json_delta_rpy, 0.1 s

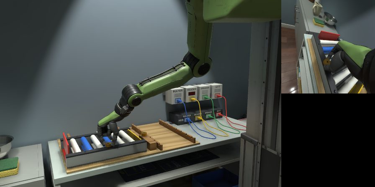R 348 -392 78, 0 0 -100, 83 -55 0, 10, tips 14 30 124, 16 65 125, 7 45 69, -10 42 61. Base. Camera 438 504 437, -24 -95 -18, -97 25 -3

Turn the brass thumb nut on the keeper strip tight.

{"arm": {"grip": 0.13, "thumb": {"thumb_x": 0.0, "thumb_y": -3.2, "thumb_z": 0.1}, "index": {"index_x": -0.5, "index_y": 2.3, "index_z": -0.1}}}
